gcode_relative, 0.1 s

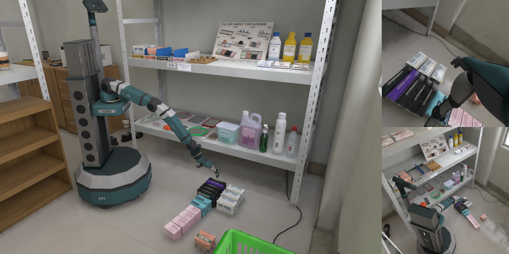R 721 -178 266, 3 20 -98, 84 -54 -9, 96, tips 15 -36 106, 21 130 107, 4 131 108. Base. Camera 683 -1653 1253, -4 92 -40, 100 4 -1

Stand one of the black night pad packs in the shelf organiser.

G91 G1 X0.0 Y0.0 Z-3.1
